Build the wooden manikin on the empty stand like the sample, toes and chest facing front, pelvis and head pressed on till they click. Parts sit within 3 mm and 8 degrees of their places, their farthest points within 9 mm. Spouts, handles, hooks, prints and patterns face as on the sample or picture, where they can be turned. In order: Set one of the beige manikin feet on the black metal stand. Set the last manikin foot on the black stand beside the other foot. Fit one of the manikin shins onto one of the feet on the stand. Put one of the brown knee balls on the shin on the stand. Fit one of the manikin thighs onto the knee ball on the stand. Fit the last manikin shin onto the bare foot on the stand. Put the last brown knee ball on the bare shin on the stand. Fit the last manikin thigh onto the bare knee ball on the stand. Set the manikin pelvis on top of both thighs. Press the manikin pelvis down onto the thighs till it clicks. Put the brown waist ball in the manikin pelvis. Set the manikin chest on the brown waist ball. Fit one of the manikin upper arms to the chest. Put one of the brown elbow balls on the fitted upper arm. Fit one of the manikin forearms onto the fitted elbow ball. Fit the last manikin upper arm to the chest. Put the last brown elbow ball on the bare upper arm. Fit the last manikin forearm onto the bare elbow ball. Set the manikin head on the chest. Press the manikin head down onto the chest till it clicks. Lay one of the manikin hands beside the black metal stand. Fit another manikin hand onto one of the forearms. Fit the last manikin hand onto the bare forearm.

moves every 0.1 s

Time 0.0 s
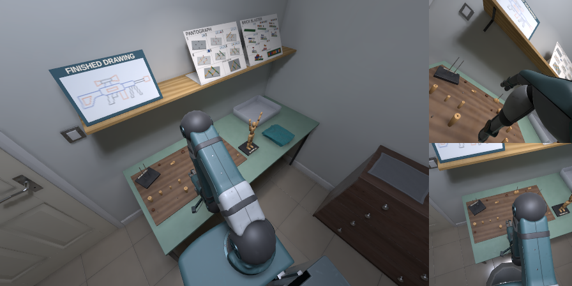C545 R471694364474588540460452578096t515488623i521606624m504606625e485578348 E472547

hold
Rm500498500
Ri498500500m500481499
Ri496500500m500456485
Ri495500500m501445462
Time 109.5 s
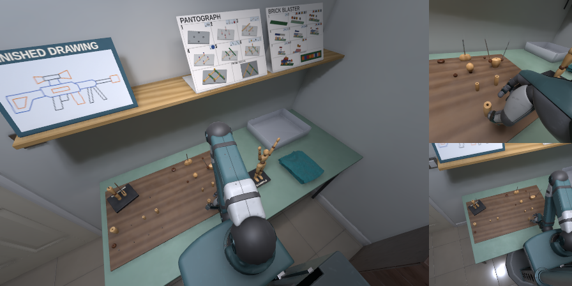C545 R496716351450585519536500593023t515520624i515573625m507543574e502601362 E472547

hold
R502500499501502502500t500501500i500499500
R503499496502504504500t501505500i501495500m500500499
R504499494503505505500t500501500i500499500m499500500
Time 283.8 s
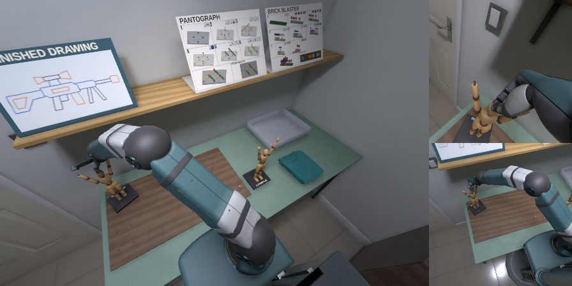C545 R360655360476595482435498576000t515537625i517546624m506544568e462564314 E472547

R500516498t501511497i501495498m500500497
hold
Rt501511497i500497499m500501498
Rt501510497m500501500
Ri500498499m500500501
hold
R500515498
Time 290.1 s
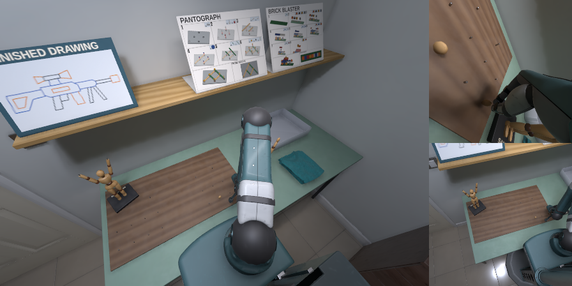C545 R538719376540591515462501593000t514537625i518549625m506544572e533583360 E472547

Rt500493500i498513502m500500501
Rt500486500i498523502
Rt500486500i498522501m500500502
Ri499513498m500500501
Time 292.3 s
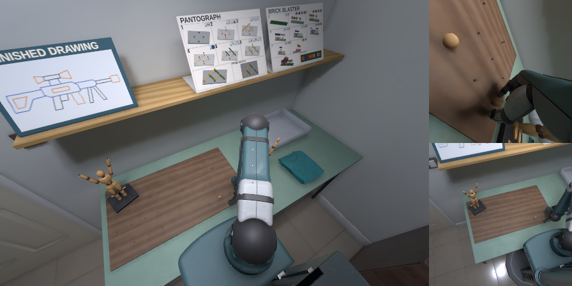C545 R538726376540591515463501593018t515524624i515571625m506544574e534590362 E472547

hold
Rt500504500
Rt500504500i500497500
Rt500504500
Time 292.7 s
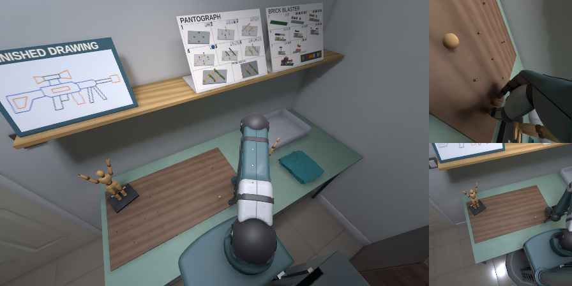C545 R538726376539591515462501593013t515528624i516569625m506544574e534590362 E472547

Rt500504500i500497500
Rt500504500i500497500
Rt500504500i500497500
Rt500504500i500497500
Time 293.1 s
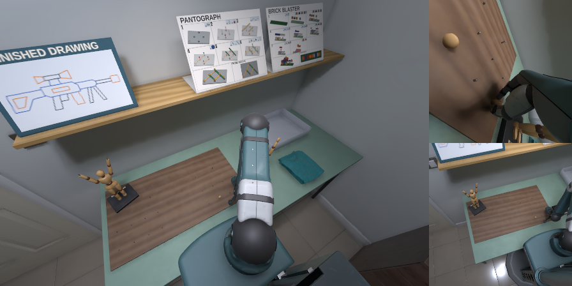C545 R538726376539591515462501593006t515533624i516565626m506544574e534590362 E472547

Rt500504500i500497500
Rt500504500i500497500
Rt500504500i500497500
Rt500499500i500496500
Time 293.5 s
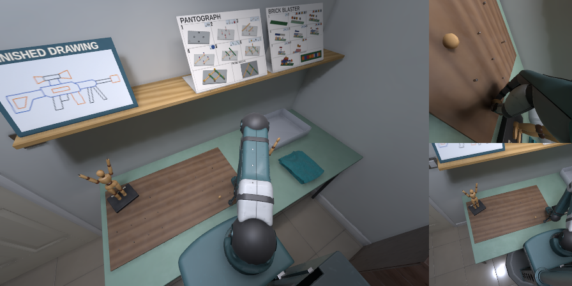C545 R538726376539591515462501593001t515537625i516562626m506544574e534590362 E472547

Rt500502499i500498499
R500500501500501501500t500504498i500497498m500500497
R500500501500503503500t500506498i500497499
R501500501499506505500m500500497
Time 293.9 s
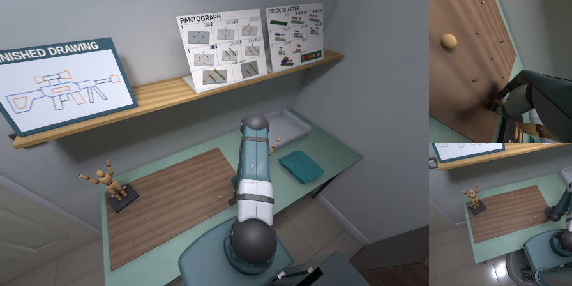C545 R538726376538591515464500593001t515537624i515561625m506544572e534590362 E472547

R502499501498509508500i501496499m500500497
R502499501497512510500m500500497
R502500501497513511500
R502500501498514511500
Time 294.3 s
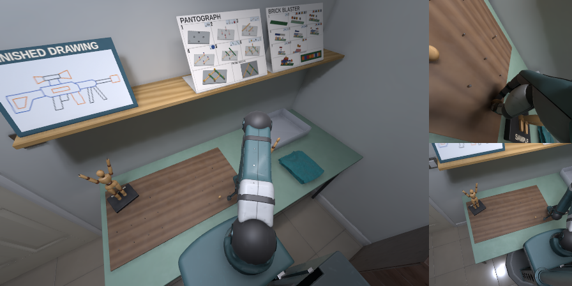C545 R538726376527596506480500598000t515537624i516561625m506544569e535588361 E472547

R502499501499514511500
R502499501499515511500
R502500500500515511500
R502500500500515510500
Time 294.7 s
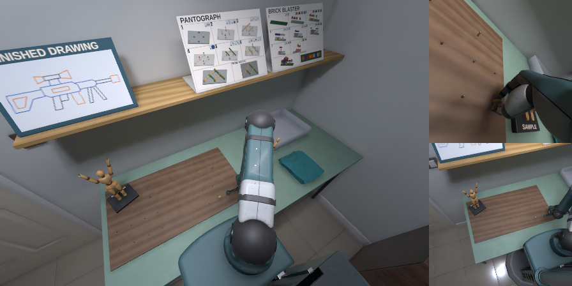C545 R538726376512599500502499600000t515537624i516561625m506544569e537586360 E472547

R502500500501515510500
R502500500501515510500
R502500499502515510500
R502500499503515510500
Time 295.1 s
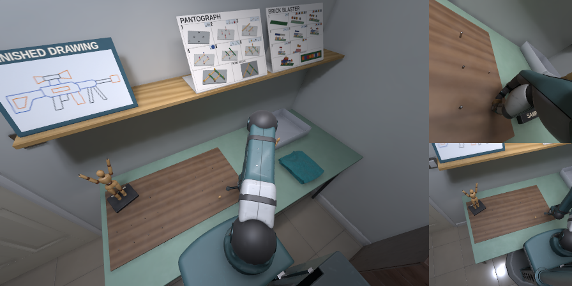C545 R538726376497600501524500597000t515537624i516561625m506544569e539586360 E472547

R502500499503515510500t502505499
R502500499504515510500
R502500499505515510500
R502501498505515510500
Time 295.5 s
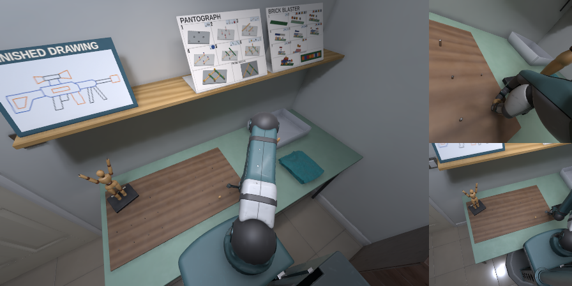C545 R539726376483598509546500589000t515537624i516561625m506544569e541588360 E472547

R502501498506514510500
R502501498506514510500
R501501498507514510500
R501501498507512509500
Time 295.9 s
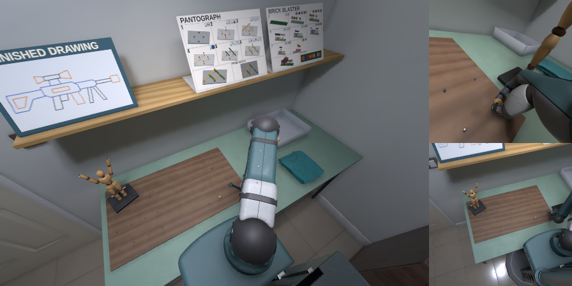C545 R539726376472593523563500577000t516537624i516561625m506544569e543593361 E472547

R501501499505507505500
R501500500502502501500
R500500500499498498500
R500500501497496497500
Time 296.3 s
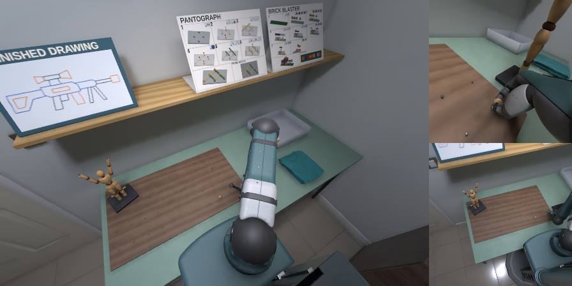C545 R539726376470591527567500574000t516537624i516561625m506544569e544595361 E472547

hold
R500499500499498499500
R500500500
hold
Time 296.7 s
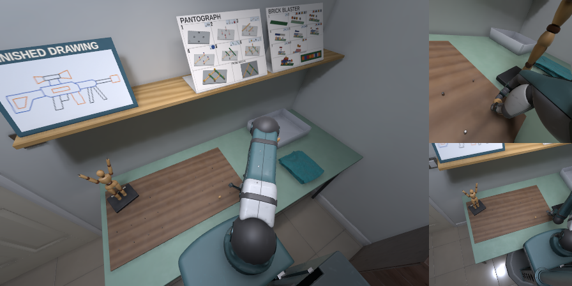C545 R539726376472593524565500576000t516537624i516561625m506544569e543593361 E472547

R500500500
hold
R500493500
R500483500t499505498i500495499m500500499
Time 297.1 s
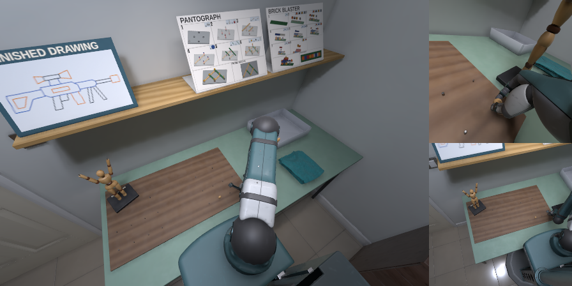C545 R539726376472593524565500576000t516537624i516561625m506544569e543592361 E472547

R492477500500498501500
R480475500500495501500
R466475500500492502500t501505499m500500499
R456475500500490502500
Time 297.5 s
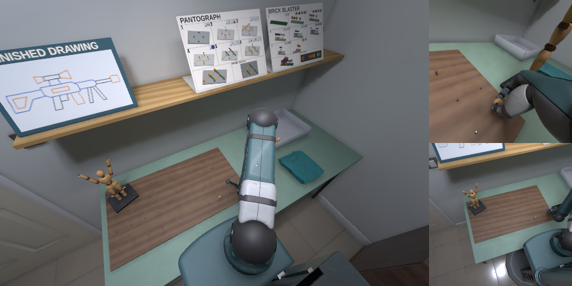C545 R531715376469592523560501580000t515537624i515561625m506544568e536581358 E472547

R451475500500488503500t501506499i501494499
R449475500500488503500t500508498i501493498m500500498
R448476500500488503500i501492498
R448476500500488503500t500509497i501491497m500500497
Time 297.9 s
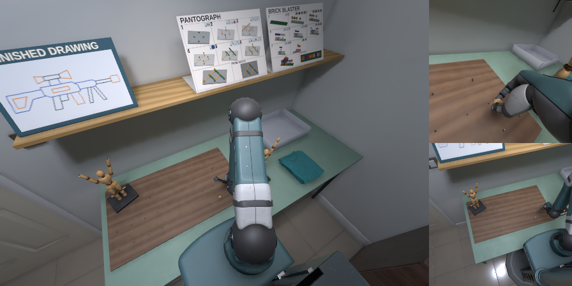C545 R510704376462591517545503589000t515538624i515561626m507544566e520570354 E472547

R448475500500488503500t501511497i502490497m500501498
R448475500500488503500t501511496m500501498
R448475500499488503500
R448475500499489503500
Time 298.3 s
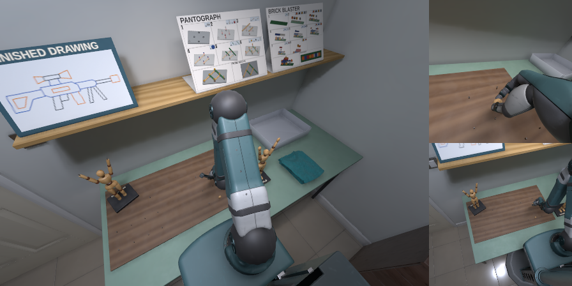C545 R492695375457590510531504595000t515538624i516560626m507545564e506558343 E472547

R448475500499489503500
R448475500499490503500
R448475500499490503500
R448475500499491503500
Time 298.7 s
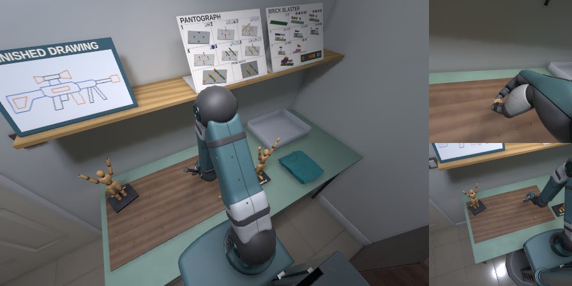C545 R468683375453588501514506599000t515538624i516561626m507545563e499550331 E472547

R448475499498492502500
R448475499498492502500
R448475499499492503500
R448475499499493503500
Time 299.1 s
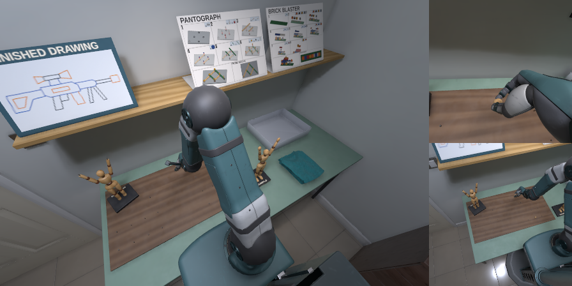C545 R446672375450587493502509600000t515538624i516561626m507545563e494545322 E472547

R449475499498494502500
R449475499498494502500
R449475499499494502500
R448475499498495502500
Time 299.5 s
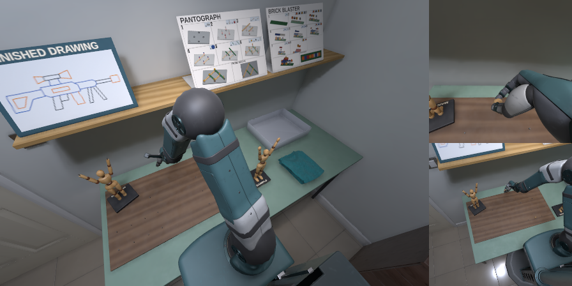C545 R424661375449585487493511599000t515538624i516561626m507545563e491543316 E472547

R449475499498496502500
R449475499498496502500
R449475499499496502500
R449475499498497502500
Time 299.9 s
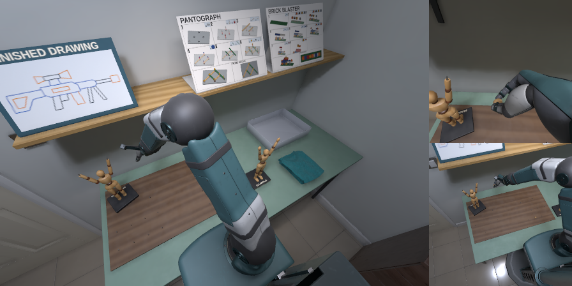C545 R403651375448583481486514598000t515538624i516561626m507545563e486545314 E472547

R450476499498497502500
R452476500499497502500
R459480499499498502500
R468484499499499502500
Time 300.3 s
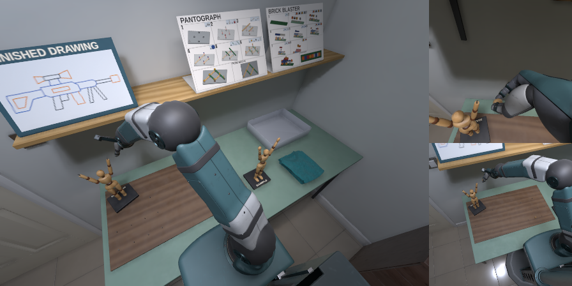C545 R383641374447582477482516597000t515538624i516561626m507545563e479549314 E472547

R480490499
R491495500
Rt502508497i501491497m500500499
Rt501505498i500494498
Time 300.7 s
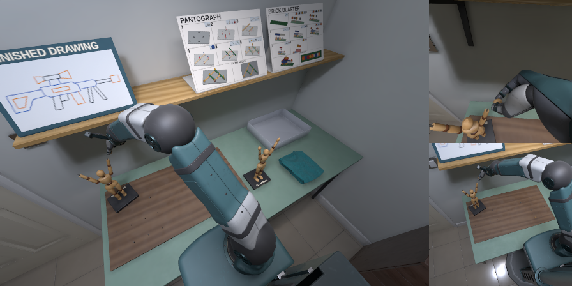C545 R377638374446581476481517597000t515538624i516560626m507545563e477551314 E472547

R501500499500500500500t501504499i500495499m500500502
R499500499501499499500m500499503
R497500499501497498500m500499503
R496500498502495496500
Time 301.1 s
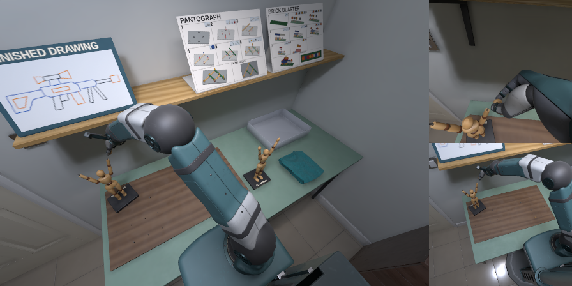C545 R377638374447581476480516597000t516537624i515561626m507544565e476551314 E472547

R496500497502494496500
R495500497502494496500
R495500497502494496500
R496501497502494496500
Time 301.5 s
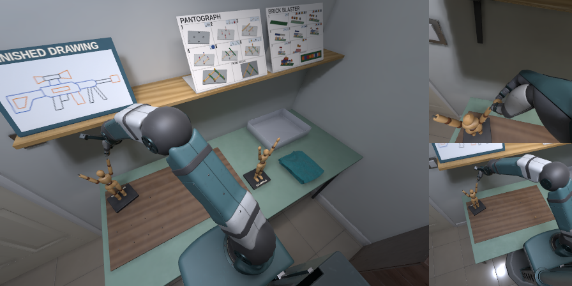C545 R375638373456586474472514595000t516537624i515561626m507544566e475552314 E472547

R496500497502495496500
R496501497501495497500
R496504497501496497500
R496506498501497498500
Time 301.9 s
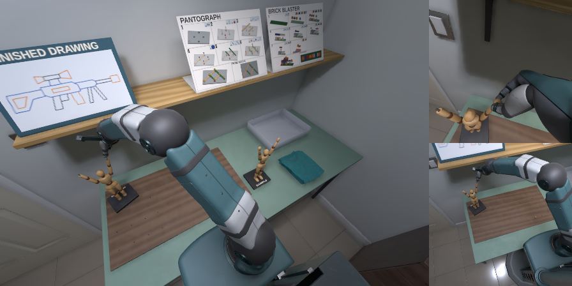C545 R374639371462588473466514593000t516537624i515561626m507544566e473554315 E472547

R498505499
R499503499
R500502499
R500502499
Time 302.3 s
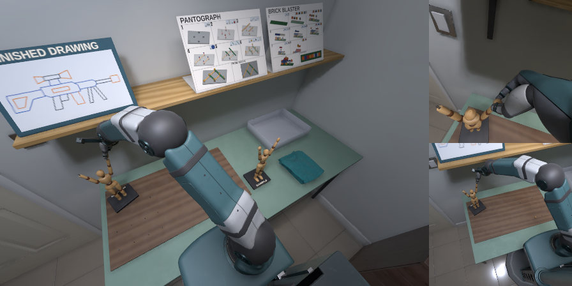C545 R373641371463589473465514593000t516537624i515561626m507544566e472555315 E472547

R500502499
R499503499
R499505499
Rt500505499i501495498m500500501
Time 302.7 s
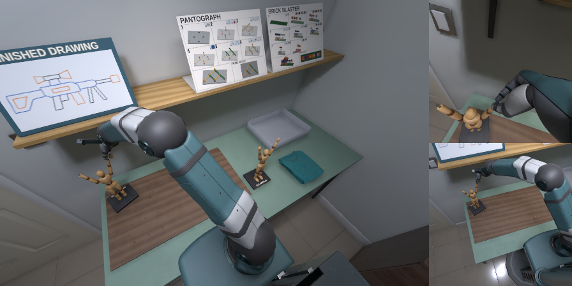C545 R373642370463589473465514593000t516540624i516557625m507544566e472555315 E472547

R500501500t499503499i500497499
Rt499503499
R500500500t499501501i500499501m500500508
Ri500499501
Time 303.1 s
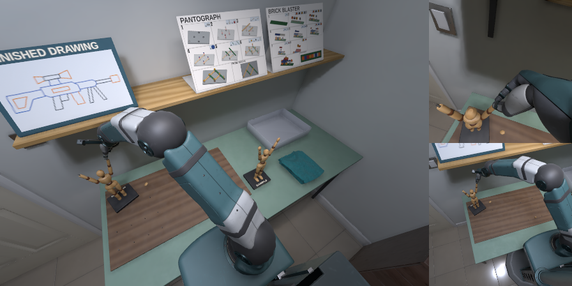C545 R373643370463589473465514593000t516542623i516556625m507544568e472555315 E472547

Ri500498501
Ri501496500
R501497501
R502493502t500506498i501494498m500500499
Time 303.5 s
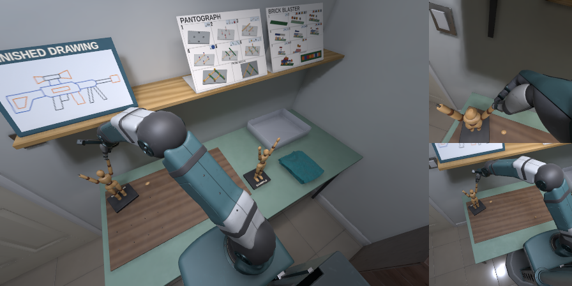C545 R373642371463589473465514593000t515542625i517554626m507544574e472555315 E472547

R502493502t500505498i500496498m500500497
hold
Rm500500497
Rm500500497
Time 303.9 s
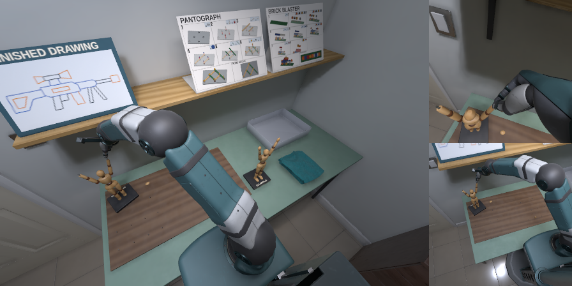C545 R373641371463589473465514593000t515543624i516554625m507544572e472554315 E472547

R504499495
R510498488500499500500m500500498
R514504490502497498500
R515514500504494496500
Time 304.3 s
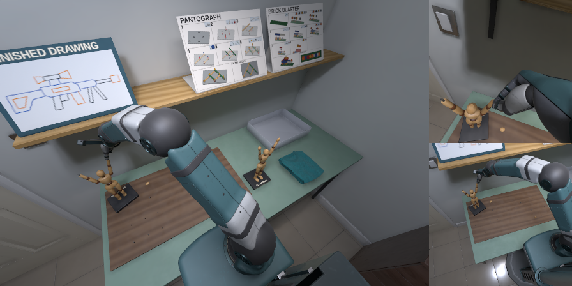C545 R377641368464589473463513592000t515543624i516554625m507544568e475552313 E472547

R513529508506493496500
R511540511506493496500
R510546511505494496500i501497499
R510548512505494496500t500503499
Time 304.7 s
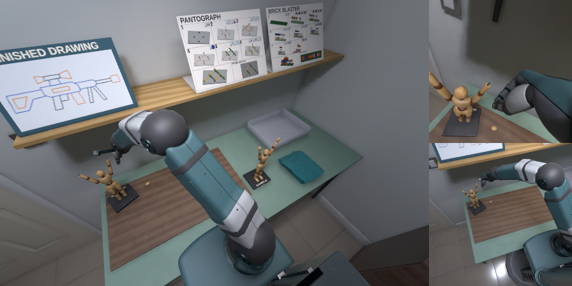C545 R382656372472593477455508589000t515543624i516554625m507544568e472556317 E472547

R509550512505494496500
R509549511505494496500
R509549511505494496500
R510548511504494496500
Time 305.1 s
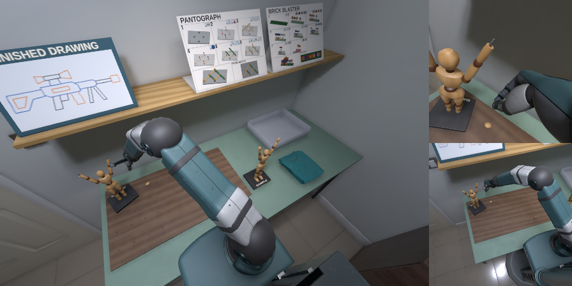C545 R386678377480596482447505585000t515543624i517554625m507544568e467567324 E472547

R510549511504495496500
R509549511505494497500
R509549511505494496500
R509548511504494496500
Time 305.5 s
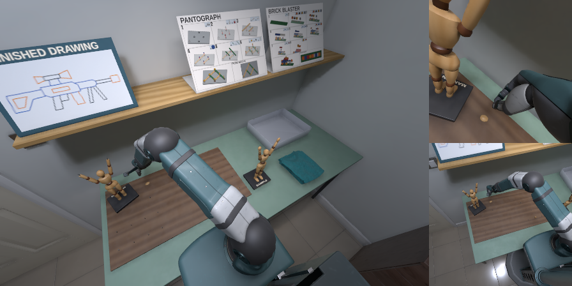C545 R390699381487598487440503580000t515543624i517554625m507544568e462581331 E472547

R509547510504495497500
R509545510504495497500
R508538509504495497500
R506529507503496498500
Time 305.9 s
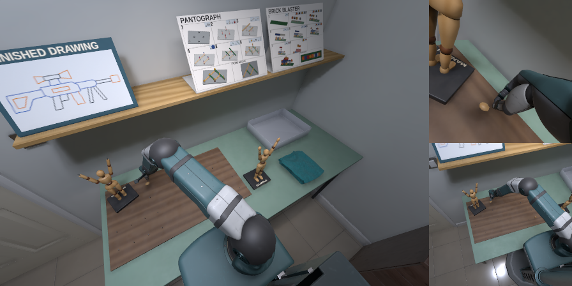C545 R394718386494599491434502575000t515543624i517554625m507544568e460596335 E472547

R504517504502498499500i500497499
hold
R500500500
hold
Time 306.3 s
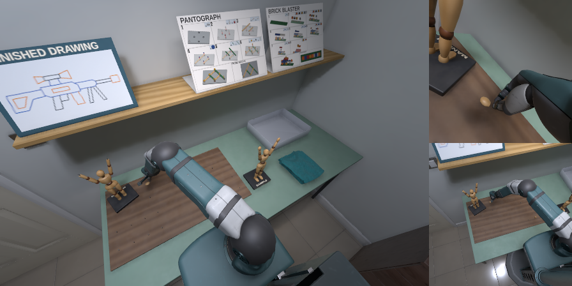C545 R395722387495600493433502574000t515543624i516554625m507544568e460600336 E472547

R500500500
Rt500499499i500501500m500500501
Rt500489501i500509501m500500502
Rt500481500i499516500
Rt500482500i499515500m500500502
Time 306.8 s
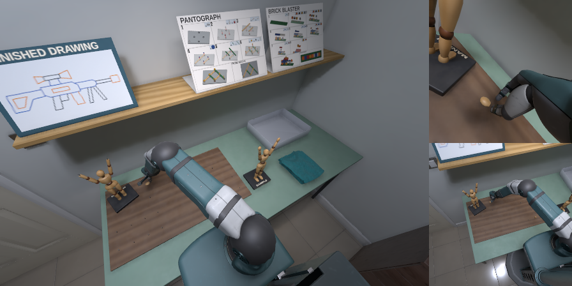C545 R395722387495600493433502574009t515530624i516565626m507544570e460600336 E472547

Rm499500502
Rt500495500m499500502
Rm500500502
Rm500500502
Rt500501500m500500502
hold
